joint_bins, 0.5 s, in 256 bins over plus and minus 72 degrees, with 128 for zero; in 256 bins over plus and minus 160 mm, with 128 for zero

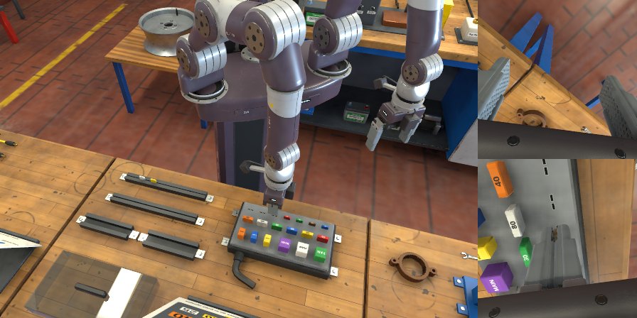R joints -21 37 28 110 0 5 -35, 353 -77 80, 0 0 -100, -83 55 0, 4. L joints 14 3 32 122 0 23 -14, 318 253 216, 0 0 -100, 0 100 0, 94. Torso joints 834. Base. Camera 816 -320 855, -64 20 -74, 29 96 0

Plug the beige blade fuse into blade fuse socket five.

128 129 128 127 128 127 128 1 128 128 128 128 128 128 128 255 128 128 128 128
